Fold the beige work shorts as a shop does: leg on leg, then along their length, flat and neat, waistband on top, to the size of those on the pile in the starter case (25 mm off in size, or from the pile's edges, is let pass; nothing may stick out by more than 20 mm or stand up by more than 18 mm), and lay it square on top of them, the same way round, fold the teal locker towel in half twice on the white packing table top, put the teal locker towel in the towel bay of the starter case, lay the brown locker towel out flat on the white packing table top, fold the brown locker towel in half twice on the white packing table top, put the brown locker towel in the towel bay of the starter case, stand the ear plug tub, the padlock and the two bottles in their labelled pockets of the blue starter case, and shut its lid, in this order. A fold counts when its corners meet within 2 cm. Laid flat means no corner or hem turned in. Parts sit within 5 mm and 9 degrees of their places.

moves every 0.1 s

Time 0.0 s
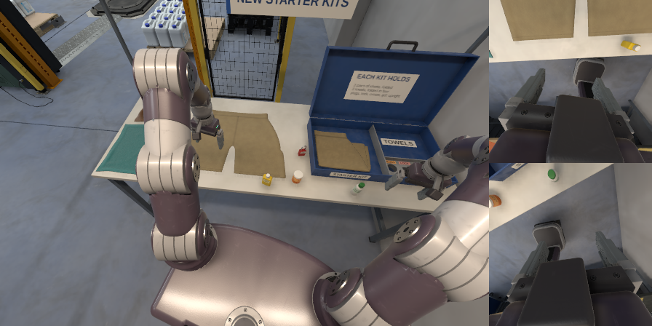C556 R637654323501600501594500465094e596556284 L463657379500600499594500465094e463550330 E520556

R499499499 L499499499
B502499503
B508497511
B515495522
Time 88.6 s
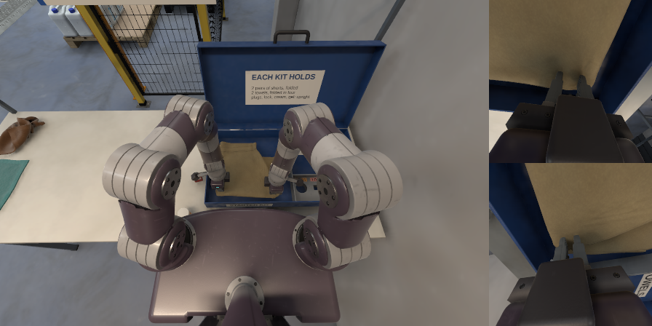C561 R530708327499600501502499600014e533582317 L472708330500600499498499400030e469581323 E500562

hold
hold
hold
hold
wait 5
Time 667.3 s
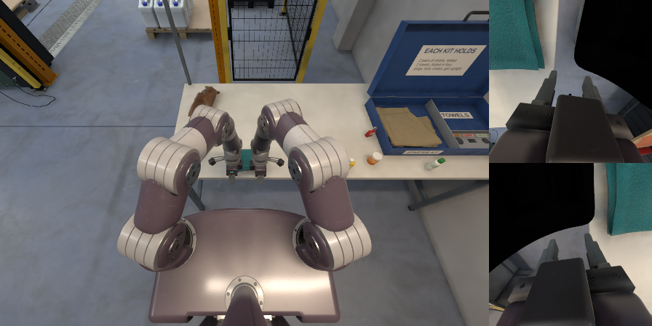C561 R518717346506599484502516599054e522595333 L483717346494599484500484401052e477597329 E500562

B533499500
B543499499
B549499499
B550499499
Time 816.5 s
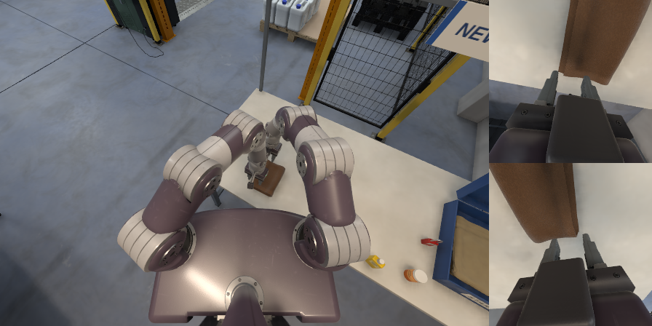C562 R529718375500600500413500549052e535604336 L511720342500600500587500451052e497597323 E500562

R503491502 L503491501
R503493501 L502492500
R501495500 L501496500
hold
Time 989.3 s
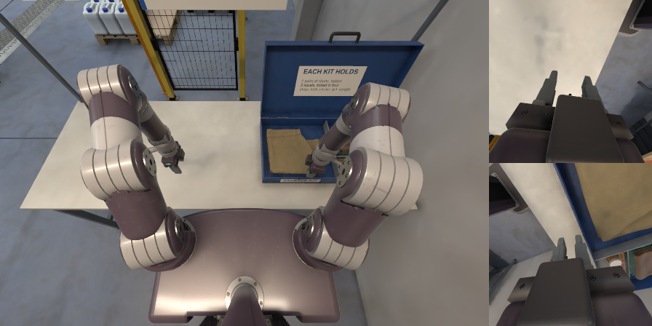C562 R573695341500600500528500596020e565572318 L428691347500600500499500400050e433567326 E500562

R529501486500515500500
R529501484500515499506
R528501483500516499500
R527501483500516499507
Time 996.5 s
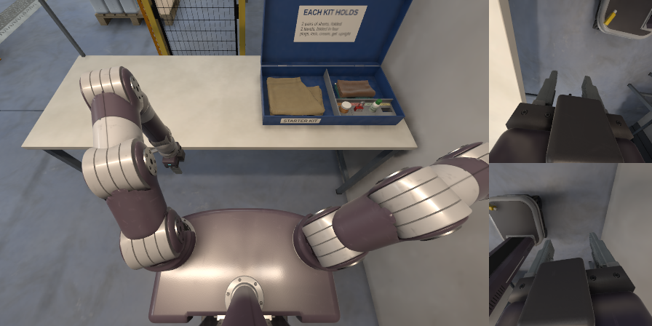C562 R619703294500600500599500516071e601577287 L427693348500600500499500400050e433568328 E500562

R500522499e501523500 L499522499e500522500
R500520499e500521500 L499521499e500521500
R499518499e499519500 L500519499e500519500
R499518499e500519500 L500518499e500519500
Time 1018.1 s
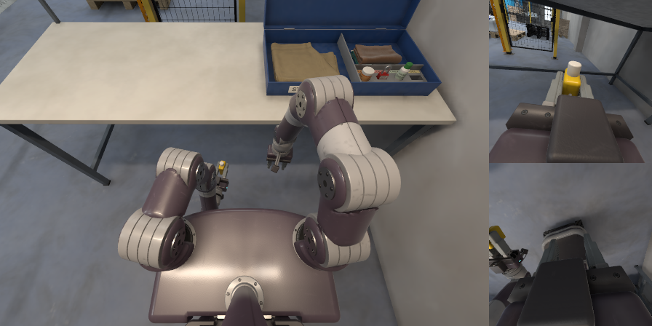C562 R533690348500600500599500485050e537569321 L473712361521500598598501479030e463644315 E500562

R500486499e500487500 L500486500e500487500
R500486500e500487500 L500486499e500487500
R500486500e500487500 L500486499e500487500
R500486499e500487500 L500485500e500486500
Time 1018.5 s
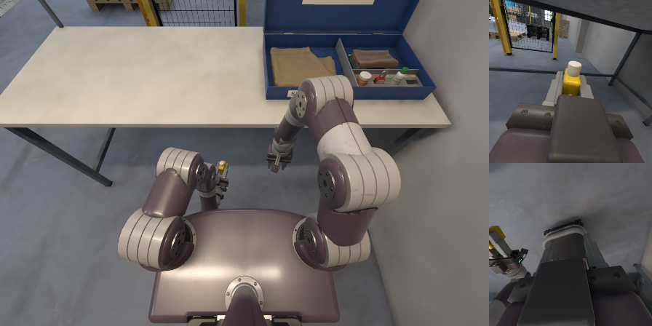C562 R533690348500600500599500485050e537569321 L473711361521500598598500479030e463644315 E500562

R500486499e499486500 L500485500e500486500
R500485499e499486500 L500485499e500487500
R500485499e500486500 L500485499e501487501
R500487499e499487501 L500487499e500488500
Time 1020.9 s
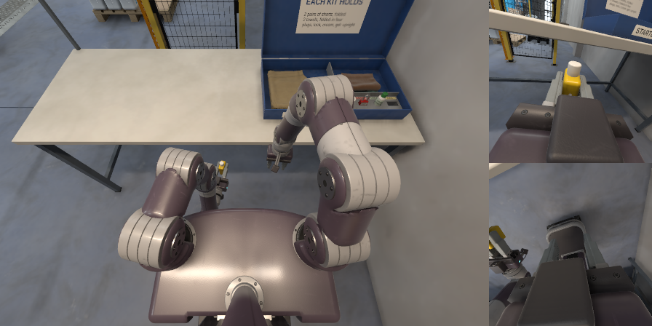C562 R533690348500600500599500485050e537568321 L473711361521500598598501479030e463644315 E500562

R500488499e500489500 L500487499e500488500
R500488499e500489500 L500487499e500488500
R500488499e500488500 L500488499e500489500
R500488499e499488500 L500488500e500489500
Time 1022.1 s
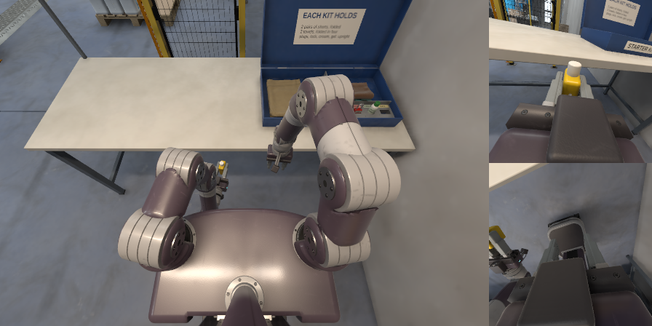C562 R533690348500600500599500485050e537568321 L473711361521500598598500479030e463643315 E500562

R500489500e500490501 L500489500e500490500
R500489499e500489500 L499489499e500490500
R500489498e499490500 L499489499e500490500
R500489499e499490500 L500489499e501490500
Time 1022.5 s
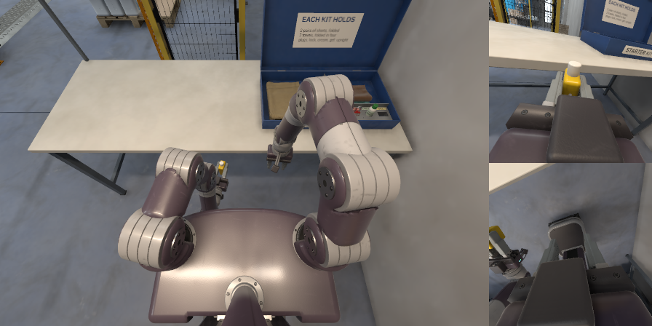C562 R533690348500600500599500485050e537568321 L473711361521500598598500479030e463644315 E500562

R500489499e500490500 L500489499e501490500
R500488499e500489500 L500488499e501489500
R500489499e499489500 L500488499e501489500
R500488499e500489500 L500488499e501489500
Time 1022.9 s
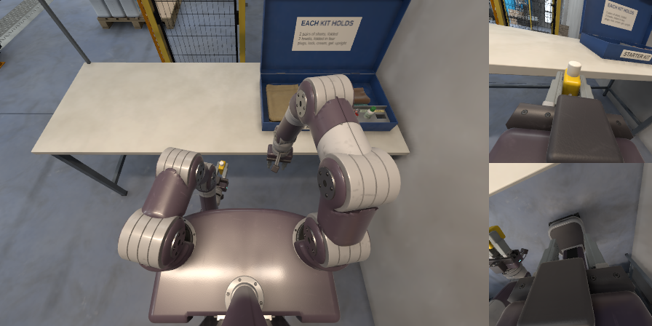C562 R533690348500600500599500485050e537568321 L473711361521500598598501479030e463643315 E500562

R500489499e500490500 L500489499e500490500
R500490499e499491501 L500490499e500491500
R500490499e499491500 L500489499e500490500
R500489499e500490500 L500488500e501489500
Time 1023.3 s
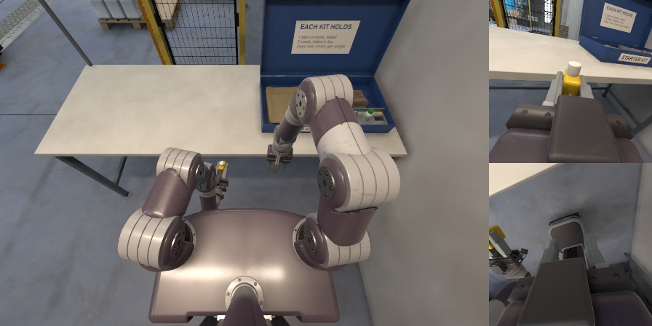C562 R533690348500600500599500485050e537568321 L473711361521500598598500479030e463643315 E500562

R500488499e500489500 L500488500e501489500
R500489499e500489500 L500489499e500490500
R500490499e499490500 L500490499500500499500e500491500
R500490499e499491500 L500490499e500491500
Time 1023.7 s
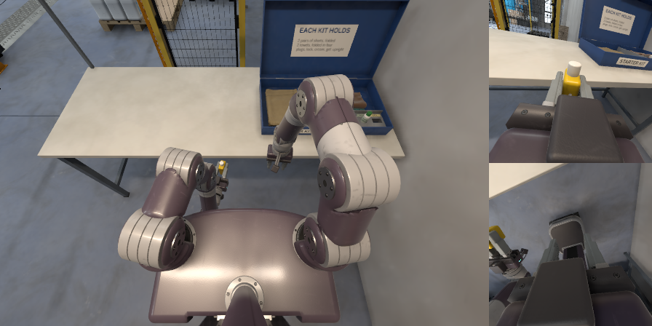C562 R533690348500600500599500485050e537568321 L473711361521500598598500479030e463643315 E500562

R500490499e500491500 L500490499e500491500
R500491499e500491500 L500490499e500491500
R500490499e499491500 L500490499e500491500
R500490499e499491500 L500490499e500491500
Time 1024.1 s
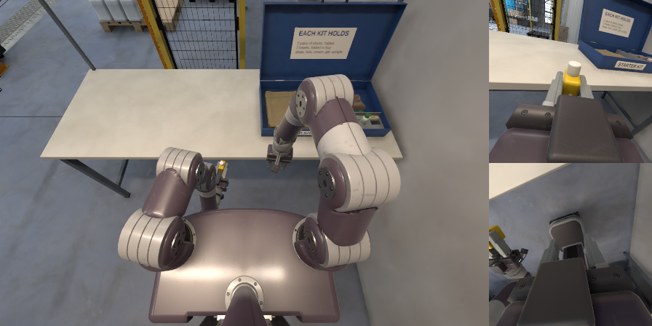C562 R533690348500600500599500485050e537568321 L473711361521500598598500479030e463643315 E500562

R500490499e499491500 L500490499e500491501
R500491499e500492501 L500491499e500492500
R500491499e500491501 L500490499e500491500
R500490499e499491500 L500490499e500491500
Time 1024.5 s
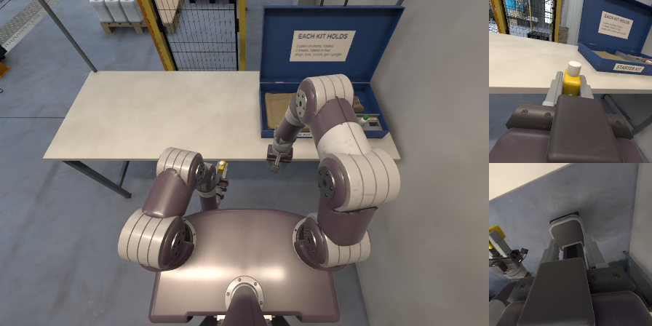C562 R533690348500600500599500485050e537568321 L473711361521500598598500479030e463644315 E500562

R500491499e499492500 L500491499e500492500
R500495499e499495501 L500494499e500495499
R500498499e499498502 Le500498499
Re499499502 Le500499499
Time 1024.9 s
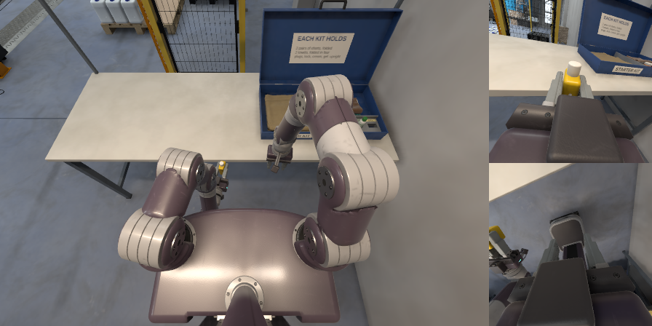C562 R533691348500600500599500485050e537569321 L473712361521500598598500479030e463644315 E500562

hold
hold
hold
B500499500
B501494500
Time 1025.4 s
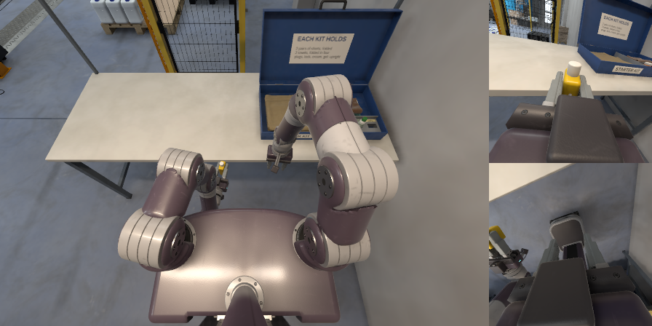C562 R533691348500600500599500485050e537569321 L473712361521500598598500479030e463644315 E500562

B503486500
L502499500 B505478500
B507470500
B508463499
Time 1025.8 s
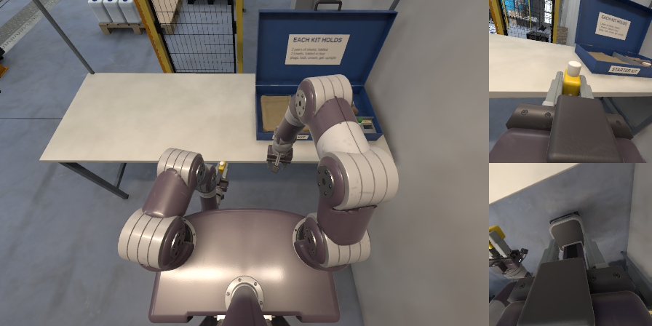C562 R534691348500600500599500485050e538569322 L474712361521500598598499479030e464644315 E500562

B509456499
B511450500
B512444500
B513440499
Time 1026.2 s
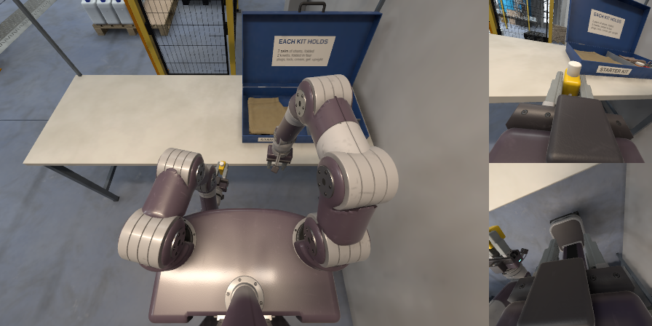C562 R534691348500600500599500485050e538569322 L473712361521500598598499479030e464644315 E500562

B514437499
B515434499
B515431499
B515431499
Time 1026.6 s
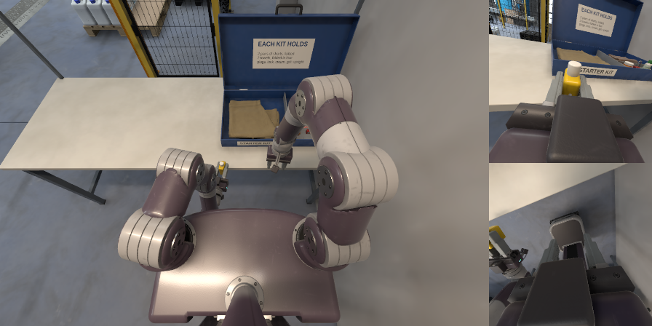C562 R533691348500600500599500485050e537569321 L473712361521500598598500479030e463644315 E500562

B514433500
B514434500
B514435499
B514439499
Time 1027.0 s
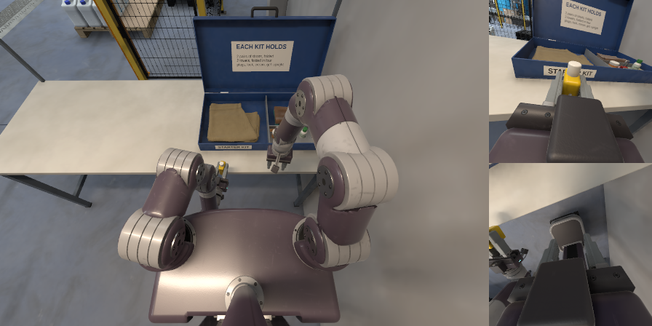C562 R533691348500600500599500485050e537569321 L473712361521500598598500479030e463644315 E500562

B513443499
B511448500
B510454500
B508461499
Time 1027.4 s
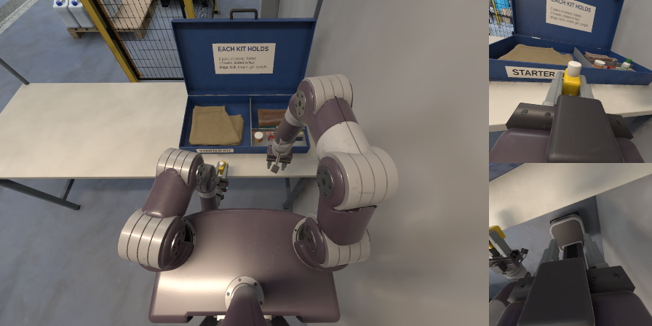C562 R532691347500600500599500485050e536569321 L472712361521500598598500479030e462644314 E500562

B507468499
B505475500
B504483500
R498499499 B502492500
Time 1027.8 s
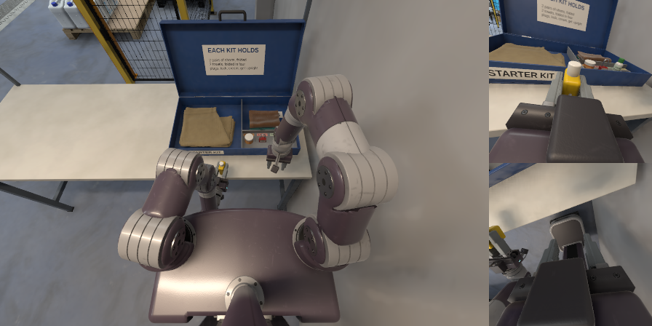C562 R532691348500600500599500485050e535569321 L472712361521500598598500479030e462644314 E500562

hold
hold
hold
hold
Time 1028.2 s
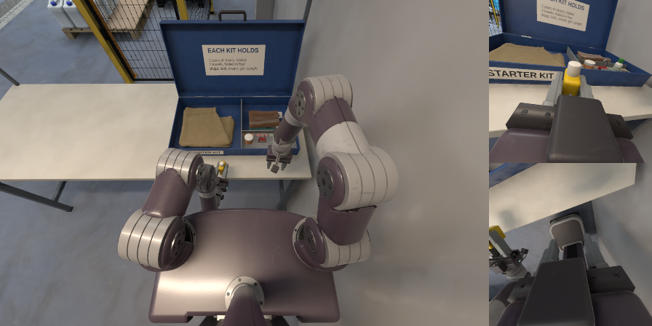C562 R533691348500600500599500485050e537569322 L473712361521500598598499479030e464644315 E500562

hold
L501501501
L501502503
L500503504
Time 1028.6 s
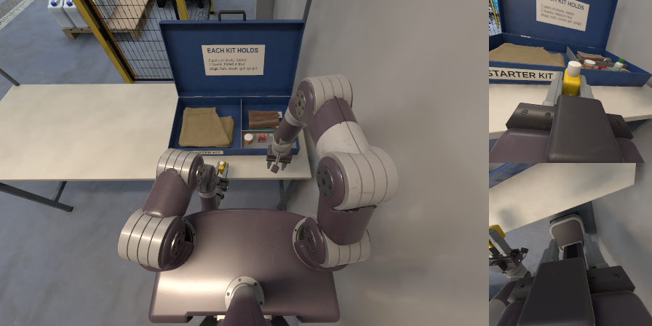C562 R533691348500600500599500485050e537569321 L473713362521500598598500479030e463645315 E500562

L500505504
L501505504
L502506504
L501507503
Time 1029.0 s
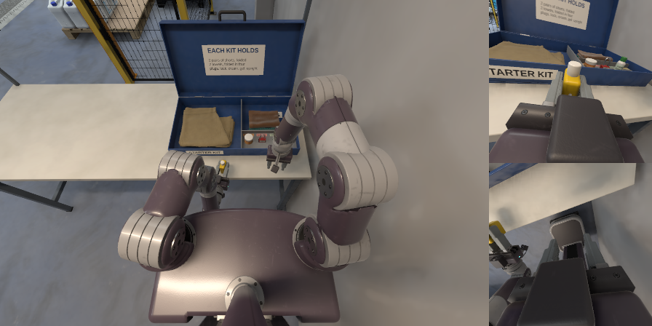C562 R533691348500600500599500485050e537569321 L473716364521500598598500479030e463647314 E500562

L501507503
L500507502
L500507501
L500507500
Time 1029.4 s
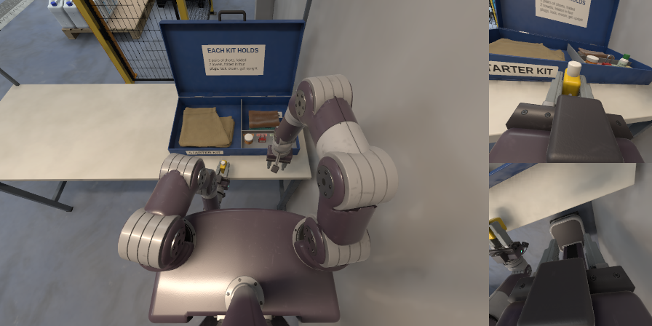C562 R533691348500600500599500485050e537569321 L474719366521500598598500479030e462651313 E500562

L501507500
L500506500
L500504500
hold
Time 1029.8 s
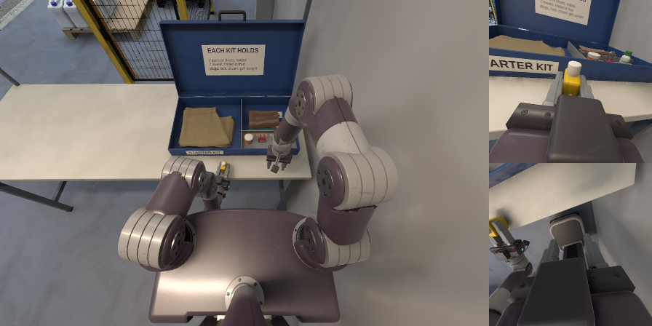C562 R533691348500600500599500485050e537569321 L474722366521500598598500479030e462654312 E500562

L500500499
hold
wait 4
L500498498
hold
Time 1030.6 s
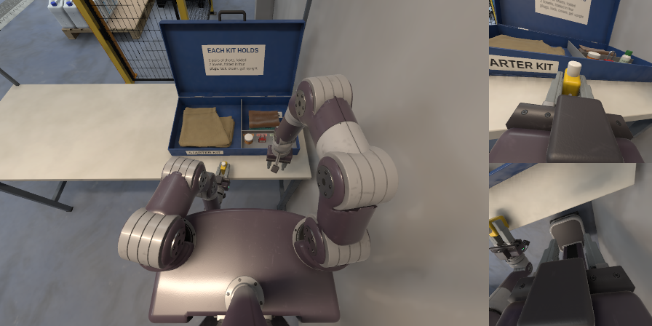C562 R533691348500600500599500485050e537569321 L474722366521500598598500479030e462654312 E500562

hold
hold
L500501499
L500502499
hold
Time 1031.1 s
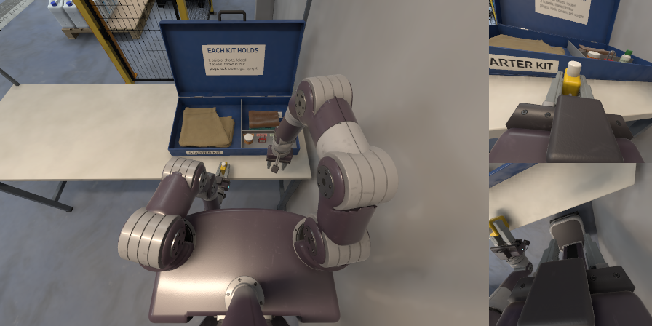C562 R533691348500600500599500485050e537569321 L474723366521500598598500479030e462654312 E500562

hold
hold
L500500499
L500501499
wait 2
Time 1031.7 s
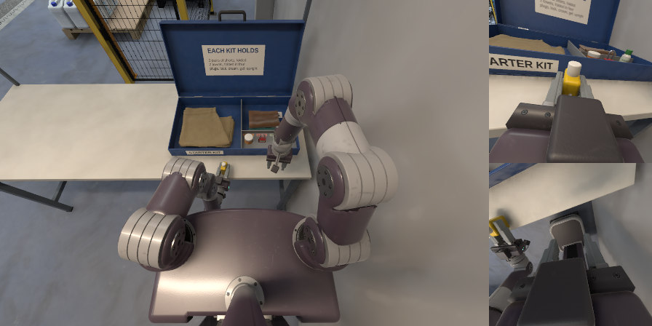C562 R533691348500600500599500485050e537569322 L474723366521500598598500479030e462655312 E500562

L500500499500500500514
L500499499500500500530
hold
hold
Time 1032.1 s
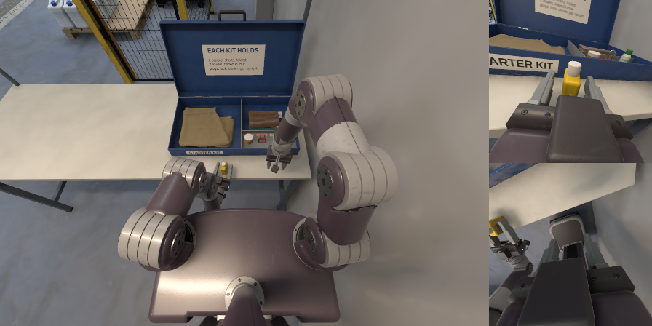C562 R533691348500600500599500485050e537569321 L474723366521500598598500479060e462654312 E500562

L500499499
hold
hold
L500499496499500500500
L500499493
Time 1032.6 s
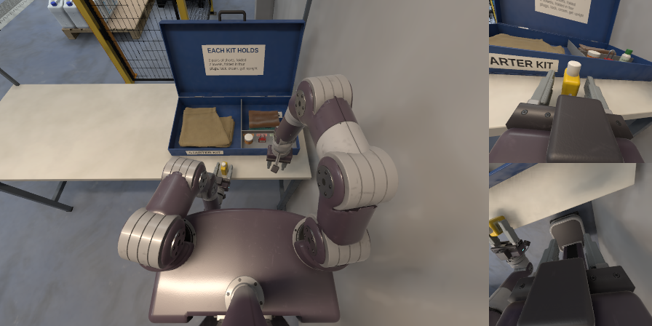C562 R533691348500600500599500485050e537569321 L474723365521501598598500479060e462654312 E500562

L500499491498500500500
L499499491498501500500
L499499490498501500500
L499499489498500500500
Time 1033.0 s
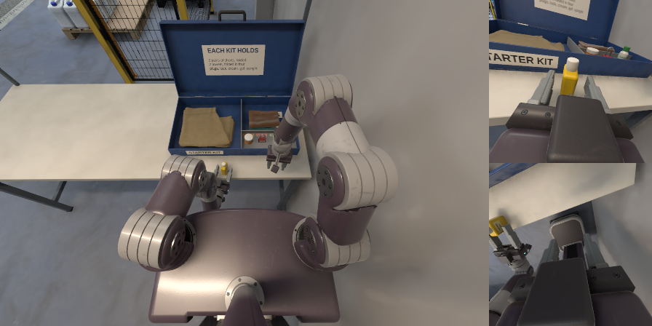C562 R533691348500600500599500485050e537569321 L473723361522504597598499478060e462652312 E500562

R499499500 L499498490497500500500
L499498489497500501500
L498497489497500501500
R499500500 L498497489497500500500
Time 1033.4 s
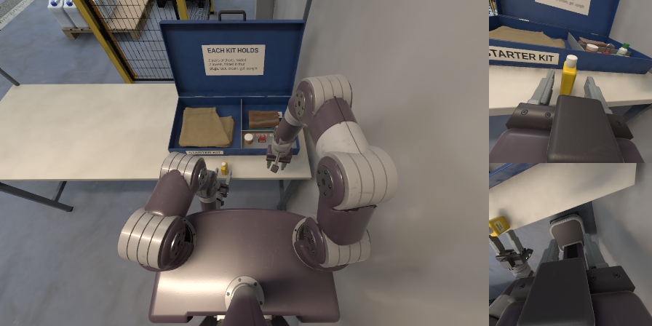C562 R533691348500600500599500485050e537569322 L473722357522510597598499478060e463649312 E500562

L498497490497500500500
R499499500 L497497490497500501500
R499499500 L497497491497500502500
R498499500 L497496493497500502500
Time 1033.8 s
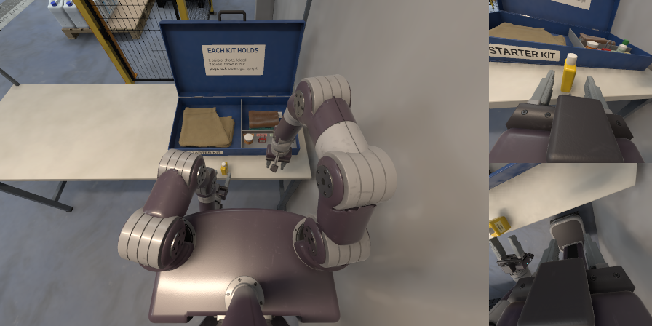C562 R532691349500600500599500485050e536569322 L471721353522515596598499478060e463646313 E500562

R498499501 L496496494497499502500
R497500501 L495495496497499502500
R495500501 L494494497496499504500
R493499502 L492492497496499507500
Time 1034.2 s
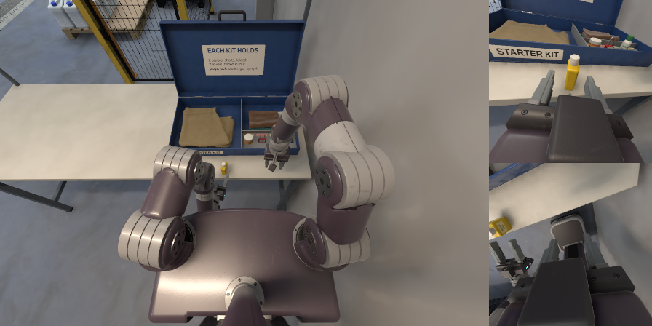C562 R530691349500600500599500485050e535570322 L469719351519522596598504480060e462641314 E500562

R490499502501501500500 L491489497497499509500
R487499502 L490487497497499510500
R485500503 L488486497497499512500
R484500503500501501500 L487485498497500514497
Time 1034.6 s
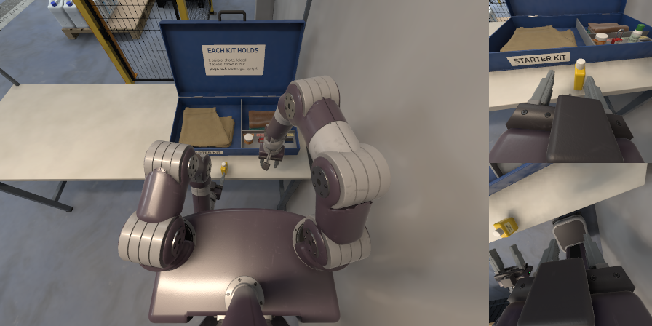C562 R524691351500600500599500484050e532570322 L464713350514530594596519480060e461633318 E500562

R483499503 L486484498497500515500
R481499504500501500500 L485483498497500516500
R480500504 L485482499497500516500
R480500503 L485482499498501515500
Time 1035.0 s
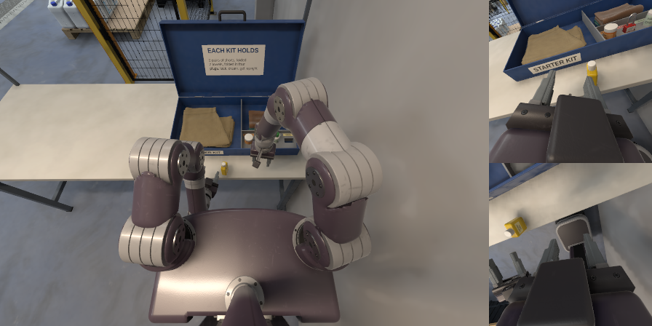C562 R516691353500600500598500483050e527572322 L458706349507538592589540477057e457622321 E500562

R481500504 L485483499498501515500
R482500504500501501500 L486483500498501514500
R482500504 L487483500498501514500
R483500503 L487484500498501513497
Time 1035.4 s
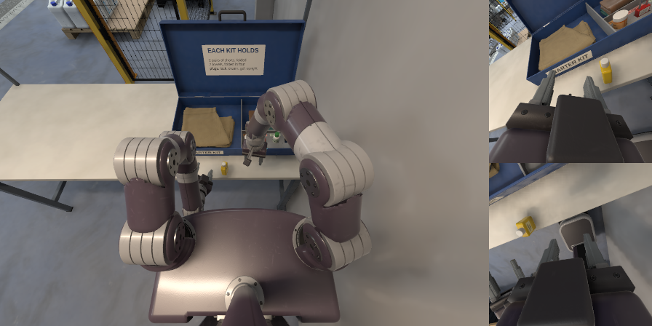C562 R508692355500600499598500482050e522574323 L452699349500542591577557473055e453612322 E500562

R483500503501501500500 L487484501498501512500
R483501503 L486484502498501513500
R483501503 L487484502498501513500
R484502503 L487484502498502512500
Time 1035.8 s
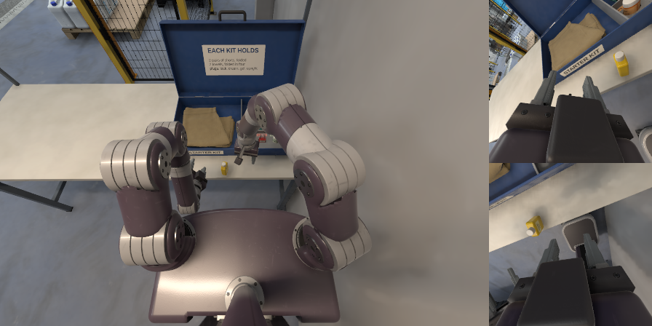C562 R500693357500600500598500481050e517576323 L446692350494545589564570469054e449603323 E500562

R484502503 L488484502497502512500
R484502502 L488484503497502512500
R484502503 L488484504498502511500
R484503503500501500500 L488484503498502511500
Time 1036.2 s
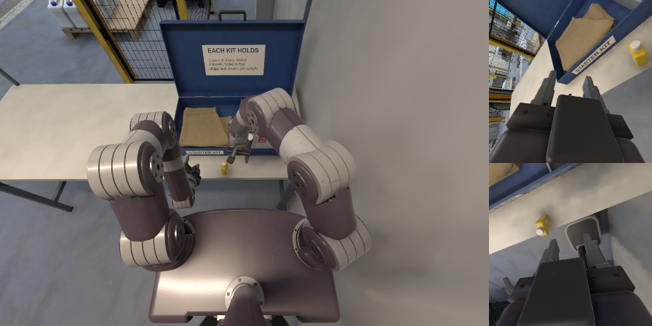C562 R493694359500600500598500481050e513580323 L441686352489547587550578464054e445594322 E500562

R485503502 L488485503497502511500
R485502503 L489485504497502510497
R486502502 L489485504498502510500
R486503502 L490485505498502510500
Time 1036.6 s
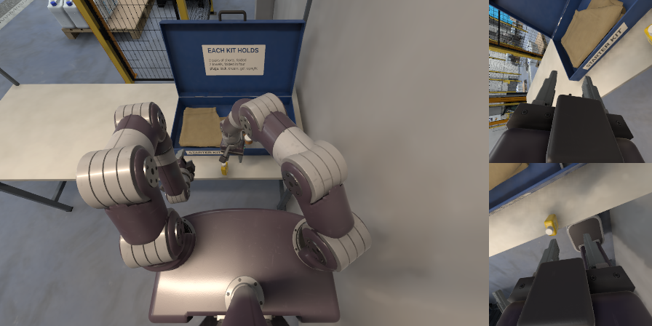C562 R486695360501600499598499480050e509583323 L435679354485549586536584459051e442585321 E500562

R487503502 L491486504498502509500
R487503502 L491487503498502509500
R488502502501501501500 L491488504498502508500
R489502501 L492488504498501508500
